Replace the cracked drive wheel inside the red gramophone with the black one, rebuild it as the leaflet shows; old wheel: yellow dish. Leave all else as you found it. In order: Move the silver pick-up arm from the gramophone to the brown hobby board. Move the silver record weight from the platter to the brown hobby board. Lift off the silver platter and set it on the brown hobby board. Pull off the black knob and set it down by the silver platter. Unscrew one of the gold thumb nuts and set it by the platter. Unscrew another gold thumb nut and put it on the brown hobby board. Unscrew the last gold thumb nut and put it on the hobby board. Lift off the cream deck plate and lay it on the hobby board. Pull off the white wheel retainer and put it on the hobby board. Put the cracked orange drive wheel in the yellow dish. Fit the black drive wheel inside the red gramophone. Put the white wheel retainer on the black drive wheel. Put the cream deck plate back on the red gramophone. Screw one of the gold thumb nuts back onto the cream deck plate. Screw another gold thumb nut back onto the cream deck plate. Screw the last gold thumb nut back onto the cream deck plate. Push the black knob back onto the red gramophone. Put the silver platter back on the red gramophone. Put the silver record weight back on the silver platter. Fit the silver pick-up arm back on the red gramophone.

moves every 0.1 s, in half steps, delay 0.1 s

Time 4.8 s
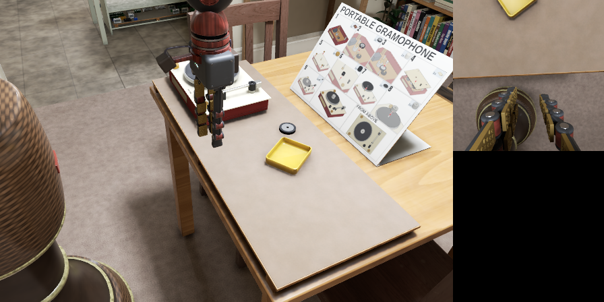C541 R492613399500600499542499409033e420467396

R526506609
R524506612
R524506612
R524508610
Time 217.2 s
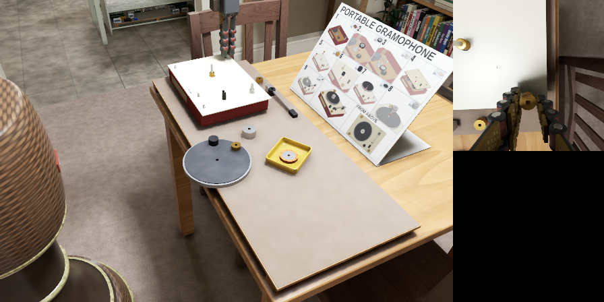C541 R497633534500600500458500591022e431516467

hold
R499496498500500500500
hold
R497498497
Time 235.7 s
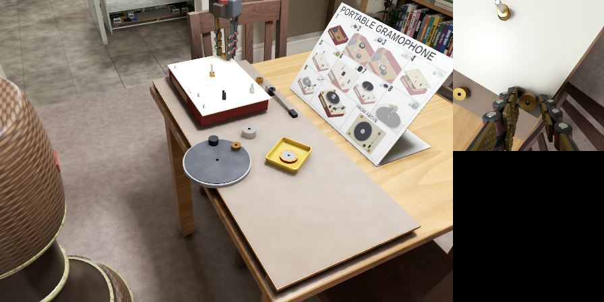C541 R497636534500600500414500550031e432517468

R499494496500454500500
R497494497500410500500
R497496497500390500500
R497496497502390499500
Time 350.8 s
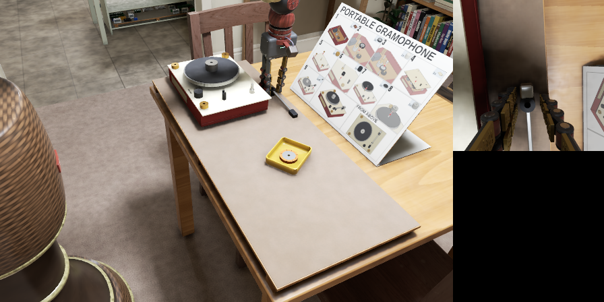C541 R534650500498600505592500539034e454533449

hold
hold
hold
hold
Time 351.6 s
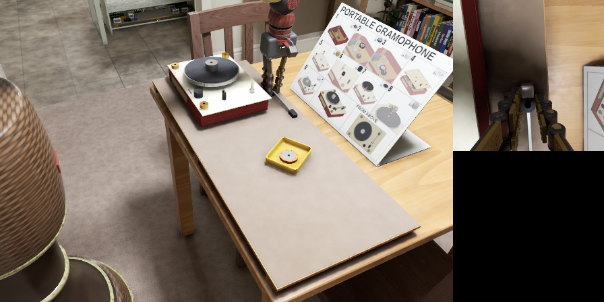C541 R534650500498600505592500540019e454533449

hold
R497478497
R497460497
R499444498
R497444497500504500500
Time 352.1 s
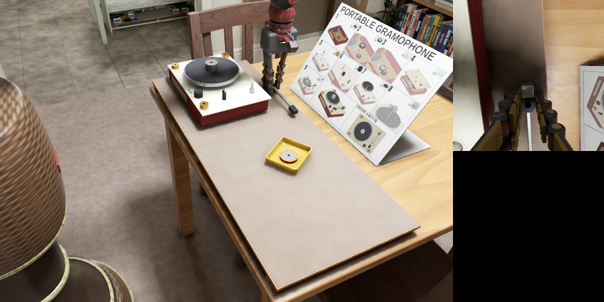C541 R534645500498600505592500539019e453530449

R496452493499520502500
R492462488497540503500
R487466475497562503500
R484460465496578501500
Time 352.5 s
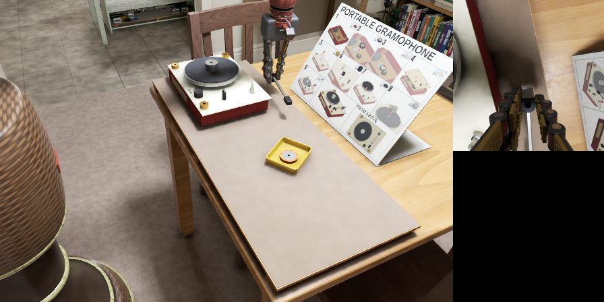C541 R533636497498600504599501512019e451521447

R478460456496584501500
R477462454496586501500
R477468452495588504500
R477468454495588504500
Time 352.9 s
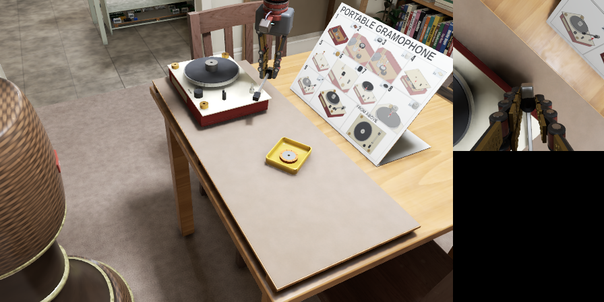C541 R529629489500600503591501458019e448511443

R478470456496584501500
R479470460496576501500
R483474469498558501500
R490484478498538501500
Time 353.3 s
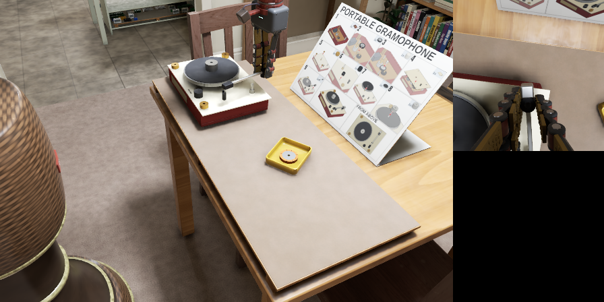C541 R524624481500600501553501415019e444501439

R495490489498520501500
hold
hold
hold
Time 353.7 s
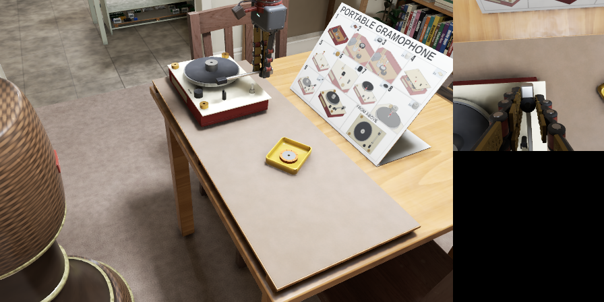C541 R524623479500600500541500409019e443499438

R487500497
R477506498
R469512502
R468514503501500502500
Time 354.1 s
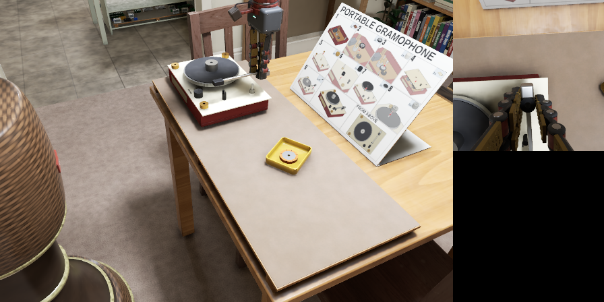C541 R521624480500600500541500409019e442498438

R475516501
R489512499
R498506499
hold
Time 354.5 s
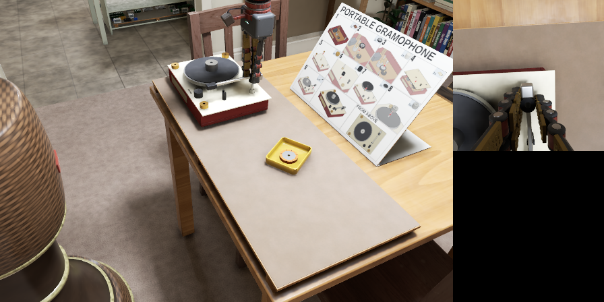C541 R517628480499600500541500409019e442498439

hold
R497494497
hold
hold
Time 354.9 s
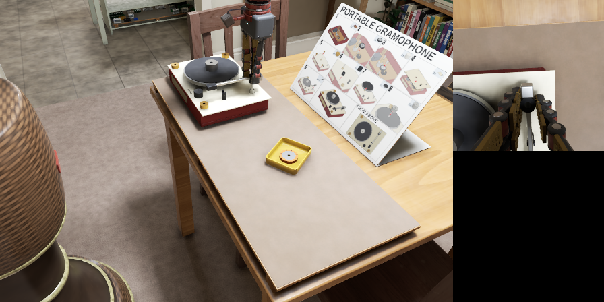C541 R517628480499600500541500409019e442498439

R499500498
R499504498
R497506497
R497506497
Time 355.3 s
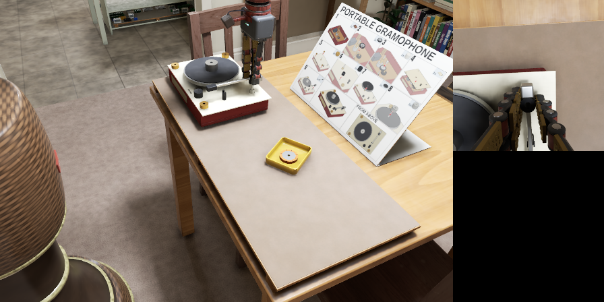C541 R517629480499600500541500409019e442499439

R497506497
R499506498
R499506498
R498506499
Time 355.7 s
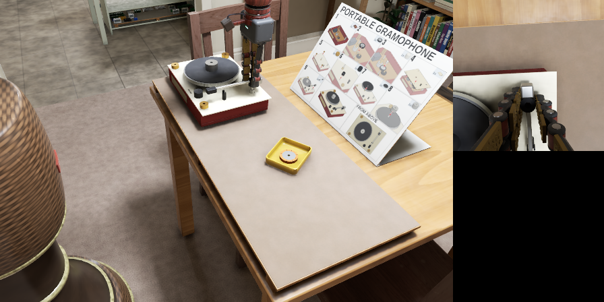C541 R517631480499600500541500409019e442500440

R497506497
R497506497
R499504496
R499502498
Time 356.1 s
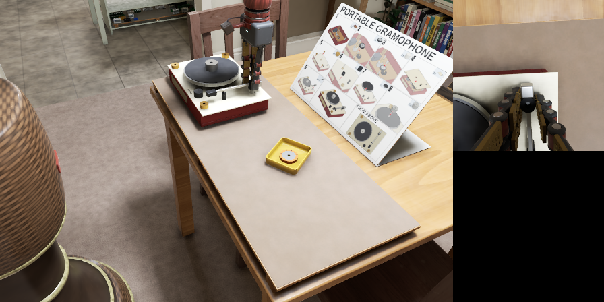C541 R516633480499600500541500409019e443501440

hold
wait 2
R497494497500502500500
R497496497500506500500
R499496498
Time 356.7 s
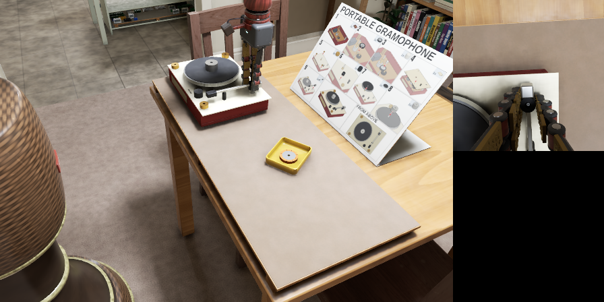C541 R517634480499600500541500409019e443501440

hold
R498496499500500500500
R498496499502496499500
R498496499502494499500
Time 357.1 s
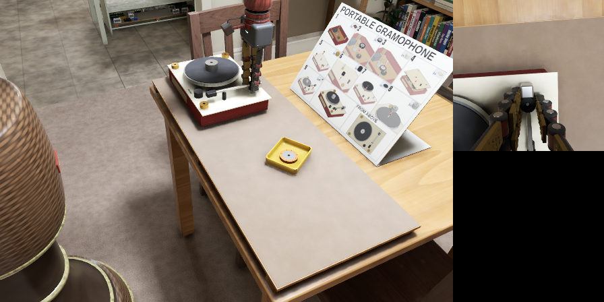C541 R517633480499600500540500408019e443501440

R499496496500494500500
hold
hold
R499496498500502500500
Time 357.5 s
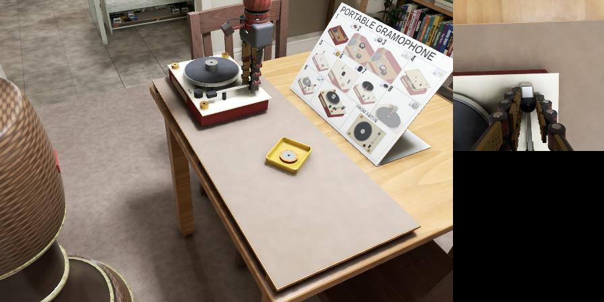C541 R516634480500600500543500410019e443501440

R499496498500504500514
hold
hold
hold
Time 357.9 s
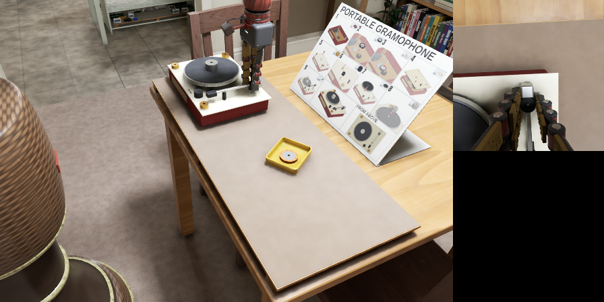C541 R517634480500600500542500409022e443501440

hold
hold
hold
hold
R497478497
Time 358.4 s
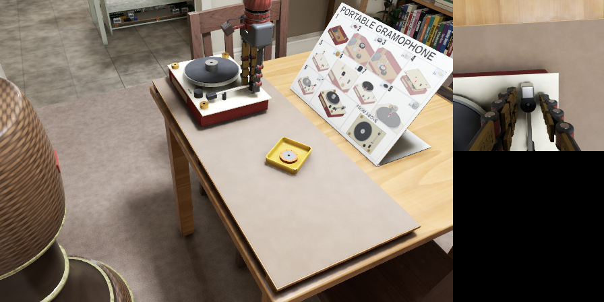C541 R517634480500600500542500409033e443501440

R497460497502500499540
R492442500502500499540
R481438505500500500540
R460434519500500500540
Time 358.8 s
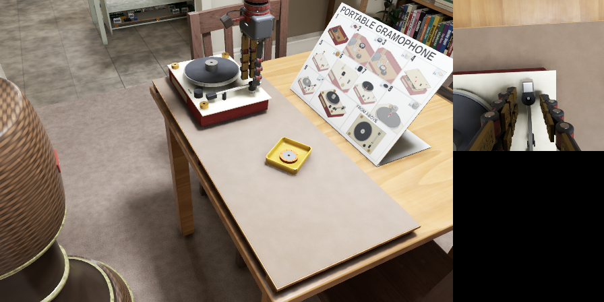C541 R516627480500600500542501409034e441497439

R436438530500500500540
R419444537500500500540
R412450541498500501540
R415456540499500502540
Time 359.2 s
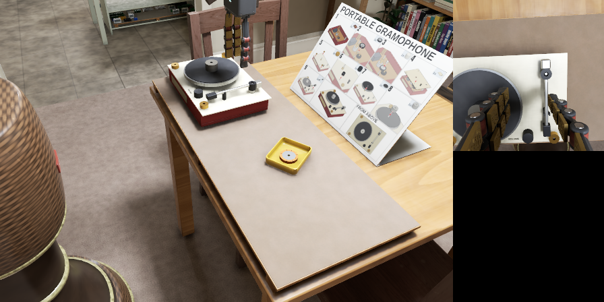C541 R504615486501600501542500409062e430485440

R423458536501500502540
R443466526501500502540
R461476515501500502540
R481488505501500502535
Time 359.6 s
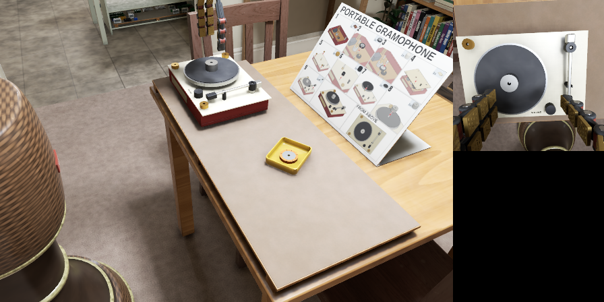C541 R488606494501600500542500409097e419477441

hold
R499496498
hold
hold
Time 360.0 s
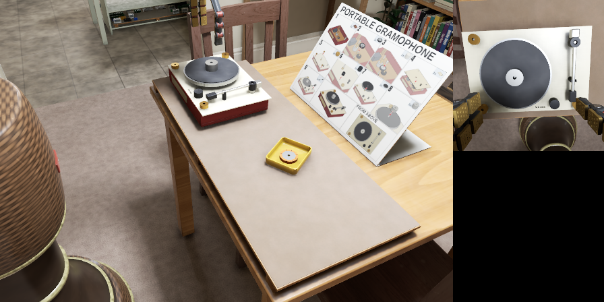C541 R486605495500600500542500409131e418476441

hold
hold
hold
hold
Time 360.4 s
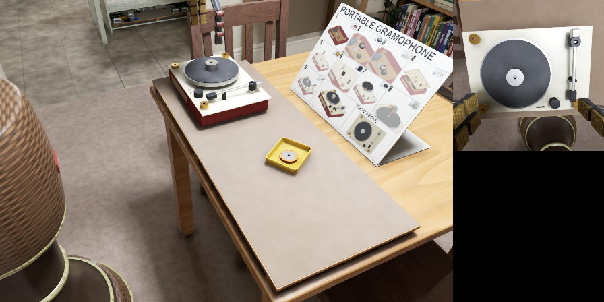C541 R485605495500600500542500409132e418476441

hold
hold
hold
hold
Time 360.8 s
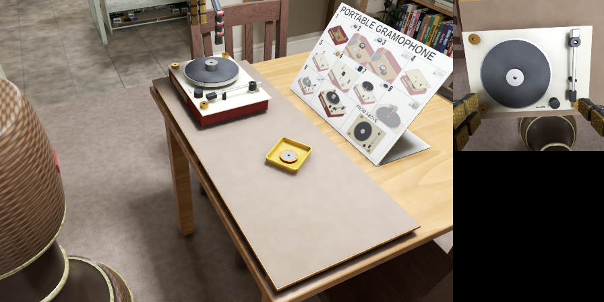C541 R486605495500600500542500409132e418476441

done
